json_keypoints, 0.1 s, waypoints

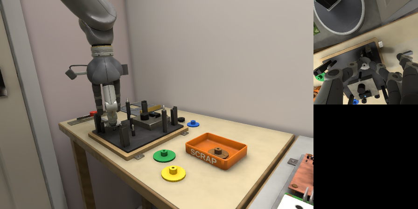R 493 43 862, 0 0 -100, 60 80 0, 19, tips 0 -23 176, 30 95 176, 0 19 178, -30 100 174. Camera 138 -383 1028, 79 56 -25, 57 -82 -7
{"arm": {"points": [492.5, 43.3, 982.4, 481.4, 27.8, 862.4, 504.6, 59.0, 862.5], "thumb": [0.0, -22.8, 175.8], "index": [30.3, 94.8, 176.0], "middle": [0.0, 19.4, 178.3], "ring": [-30.3, 100.0, 174.5]}}

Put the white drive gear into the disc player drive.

{"arm": {"points": [492.0, 44.4, 970.6, 485.4, 34.8, 850.6, 499.9, 54.4, 850.7], "thumb": [0.0, -13.2, 172.1], "index": [30.3, 95.3, 175.5], "middle": [0.0, 3.0, 171.6], "ring": [-30.3, 100.1, 174.4]}}
